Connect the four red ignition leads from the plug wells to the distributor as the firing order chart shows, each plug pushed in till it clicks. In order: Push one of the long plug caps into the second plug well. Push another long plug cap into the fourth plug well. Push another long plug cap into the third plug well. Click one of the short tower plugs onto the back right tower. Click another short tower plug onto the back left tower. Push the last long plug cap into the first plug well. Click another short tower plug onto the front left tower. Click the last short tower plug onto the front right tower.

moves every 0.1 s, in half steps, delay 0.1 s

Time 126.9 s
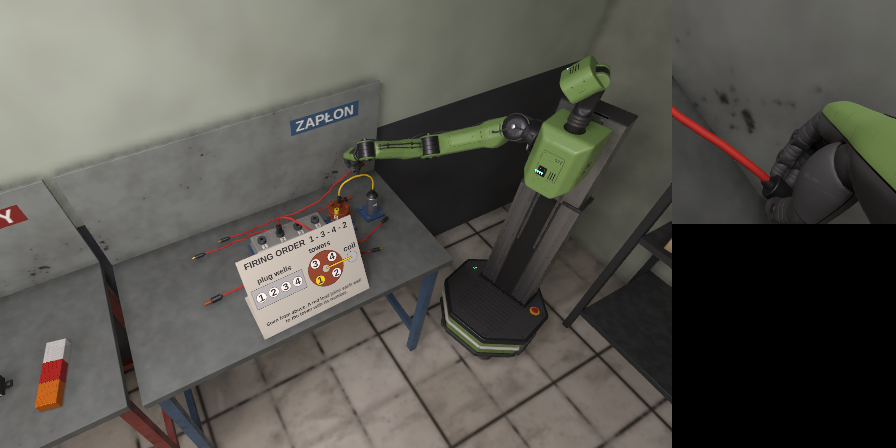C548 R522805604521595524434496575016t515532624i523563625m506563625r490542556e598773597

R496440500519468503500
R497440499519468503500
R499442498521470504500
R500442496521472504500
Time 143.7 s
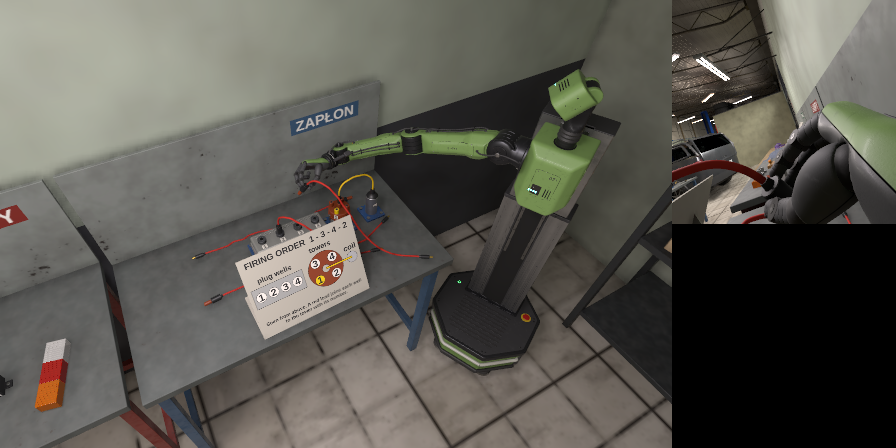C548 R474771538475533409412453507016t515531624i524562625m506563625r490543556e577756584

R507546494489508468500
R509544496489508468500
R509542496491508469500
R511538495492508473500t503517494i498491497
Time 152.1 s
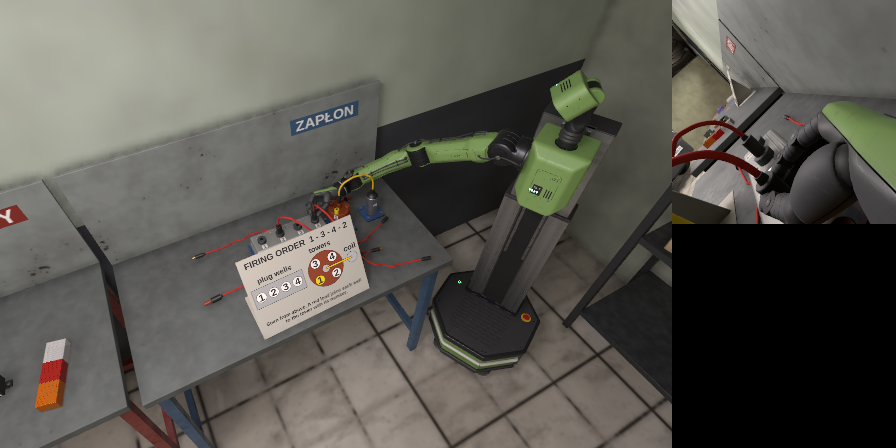C548 R481807537472525407404500529014t522533624i523563626m507562624r490543556e584772584

R500530502
R498530502499502496500
R498530500501504496500
R495532497
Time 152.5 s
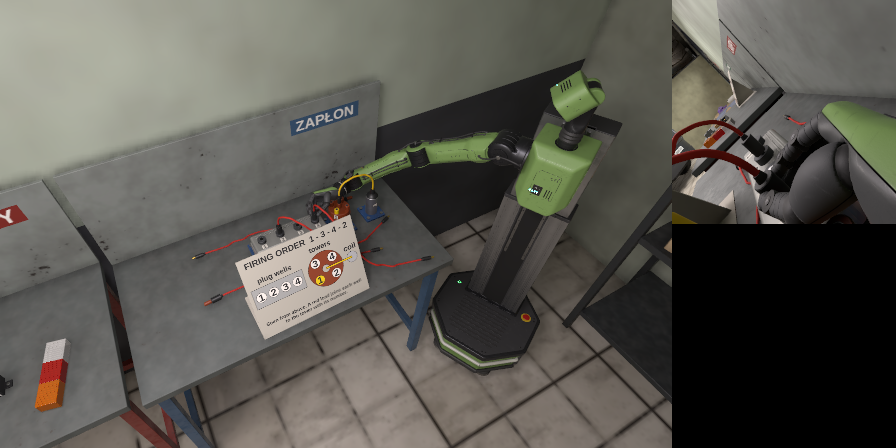C548 R481808538472525407404500529014t523533624i523563626m507562624r490543556e584772583

R497532495
R499534494
R501534496
R502536498
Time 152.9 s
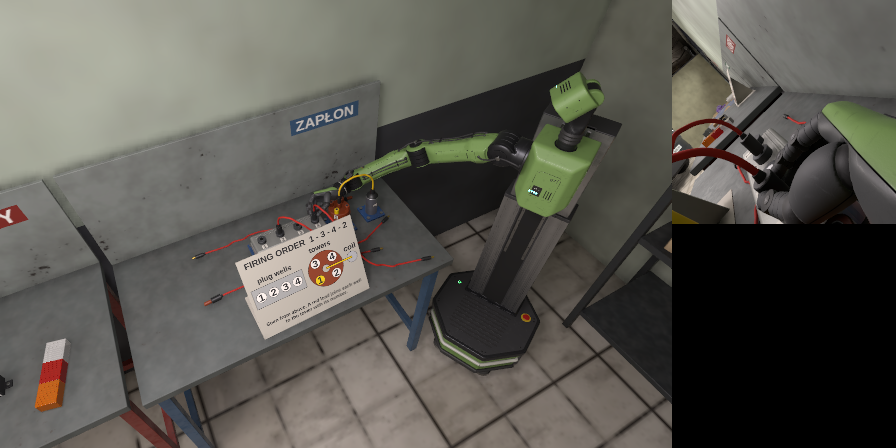C548 R481808538472526407404500529014t524533624i524563626m507562624r490543556e584772584

R500536500
R498538500
R496538499499506496500
R495540497
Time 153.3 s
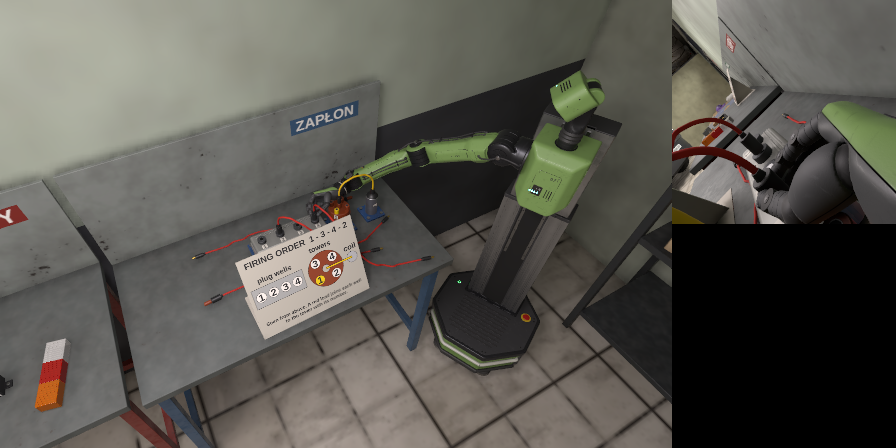C548 R481808538472526408404501529014t525534624i524564626m507562625r490543556e584772584

R494540493
R496542493498506498500
hold
hold
R493506497500500500500
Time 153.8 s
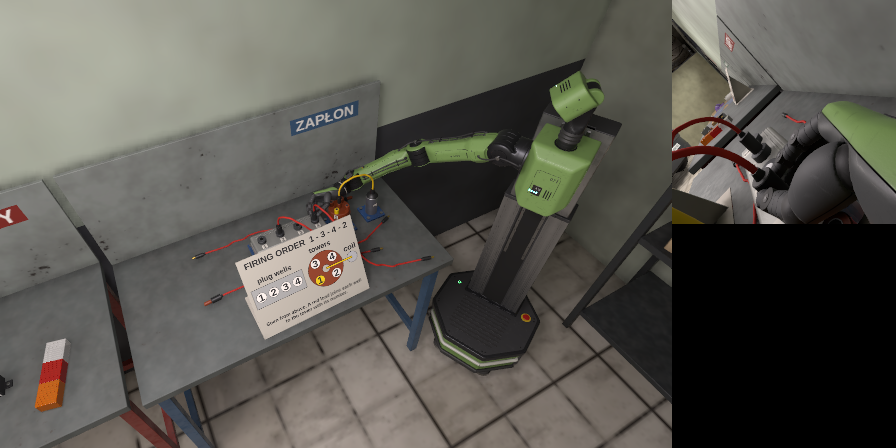C548 R481808538473527408404501529014t526534624i524564626m507563625r490543556e584772585

hold
hold
hold
hold
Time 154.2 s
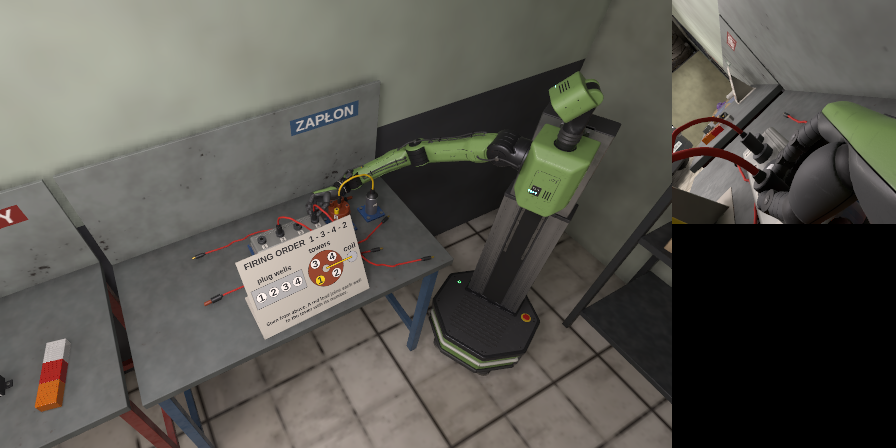C548 R481808538473527407404500528014t524533624i523563626m506562624r490543556e584771585

hold
R500508498500500498500t498520493i499490497m499492497
R500504500502498498500t500501500i500501500m500500501
Rt500499500i500501500m500501500
